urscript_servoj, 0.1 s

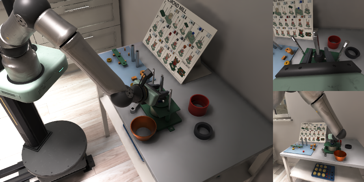R joints 23 46 16 96 74 50 47, 668 67 140, 40 79 -47, 89 -46 -1, 40. Torso joints 492. Camera 821 -591 806, -26 66 -71, 93 36 -1
servoj([0.4026, 0.8082, 0.2830, 1.6822, 1.2917, 0.8749, 0.8288])
rq_move(162)
set_torso([0.492])

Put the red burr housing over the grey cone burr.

servoj([0.3982, 0.7460, 0.2770, 1.6829, 1.2672, 0.8965, 0.8978])
